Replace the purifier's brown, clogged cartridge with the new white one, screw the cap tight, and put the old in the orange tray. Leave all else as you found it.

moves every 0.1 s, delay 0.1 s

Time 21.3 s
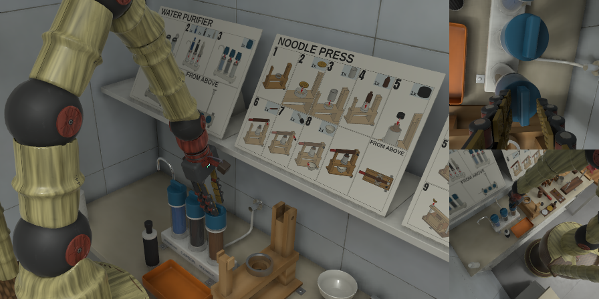C529 R489687514521596520556471578032e446534448

hold
hold
R497488497501505501500
R495479495503512502500
R496481495507529506500
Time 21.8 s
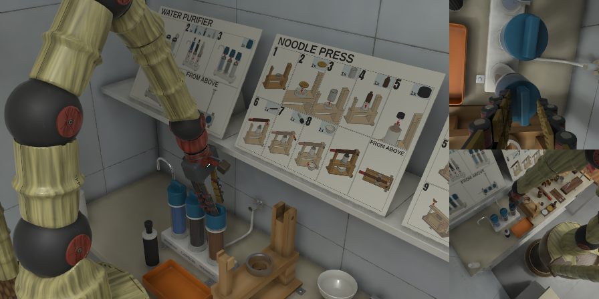C529 R489684514521596520560471575032e444532445

R498492496510545510500
R501499499512554512500
R501499500512556512500
R500499499512556512500
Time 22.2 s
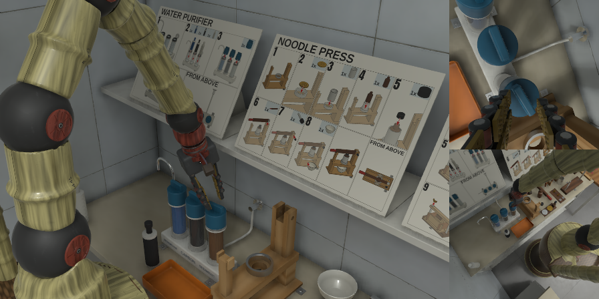C529 R488681513521596521592473530032e443532443

R499497498512555511500
R499498497512555511500
R499498498512556512500e501503501
R500499498512556512500
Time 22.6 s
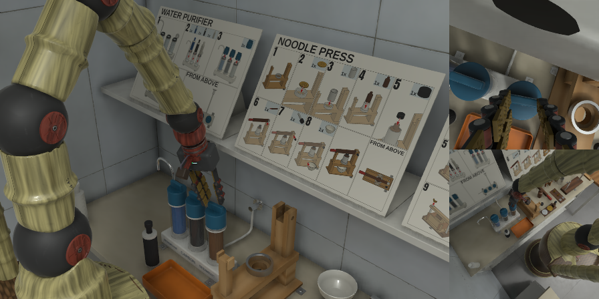C529 R488681513521596520582494442032e442533441

R501498500513556511500
R500499499513556511500
R499498498513555512500
R499498498512555512500
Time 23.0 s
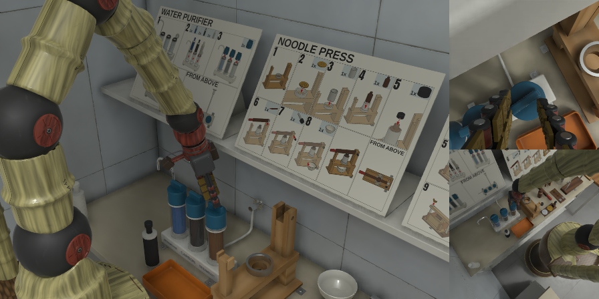C529 R489681513522596520514518403032e441535439

R500500499512553511500
R502510501509541508500
R504518502505522505480
R503514502498490498500
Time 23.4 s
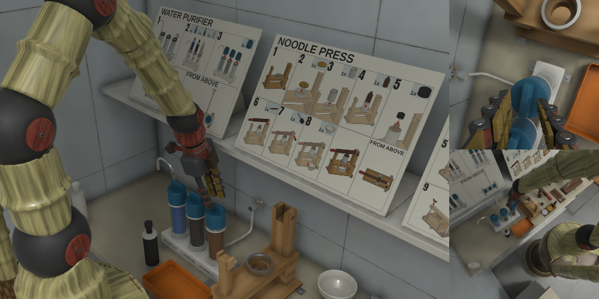C529 R489684513521596520450528418032e442538442

R502504501492461492500
R499498498489446489500
R499498497488444488500
R500498498488444488500
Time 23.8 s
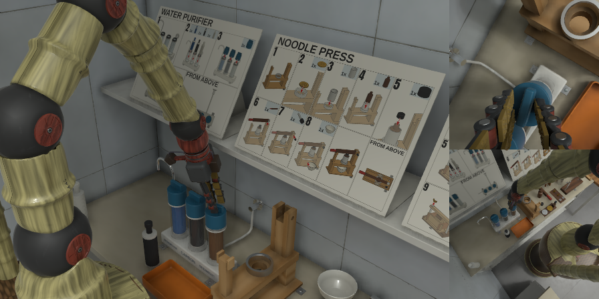C529 R489687514521596520492522403022e444538443

R501499499488445488500
R501499499488445488500
R500499499487444488500
R500498499487444488500
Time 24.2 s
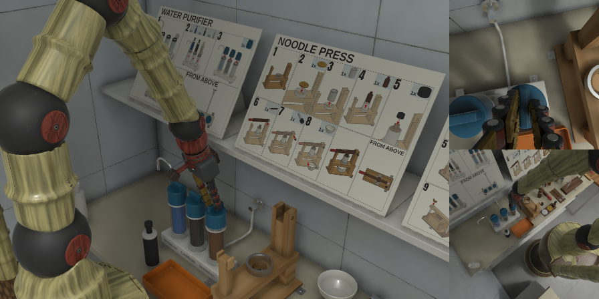C529 R490687514521595521574498432013e445536446

R500498499488444488500
R500498499488444489500
R500498498488444488500
R500498498488444488500
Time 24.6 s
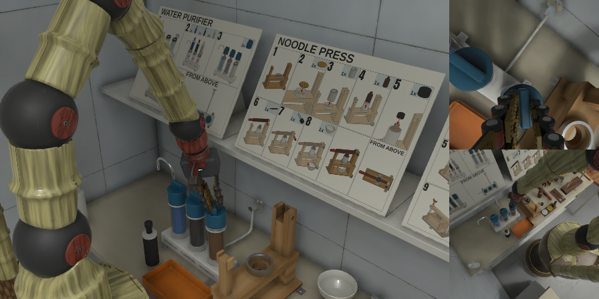C529 R490687514521596520598479497014e446535447

R500498498488446488497
R500498498490455490500
R500497499492466492517
R500497499496481496500
